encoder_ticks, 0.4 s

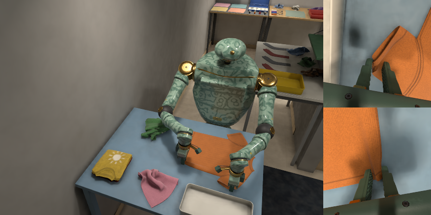R joints 63 15 -49 81 99 -136 7, 552 -117 14, -1 0 -100, 100 -1 -1, 19. L joints 71 9 -43 53 84 -124 -20, 635 162 14, 0 1 -100, -100 0 0, 20. Torso joints 258. Base. Camera 1433 99 1072, -75 -29 -60, -35 94 -2
2759,2222,1487,2971,3170,497,2129,19,2857,2152,1558,2646,3004,641,1815,20,258,0,0,2048

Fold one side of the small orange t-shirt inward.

2754,2227,1484,2983,3171,497,2139,15,2845,2160,1558,2670,3010,632,1830,14,257,0,0,2048
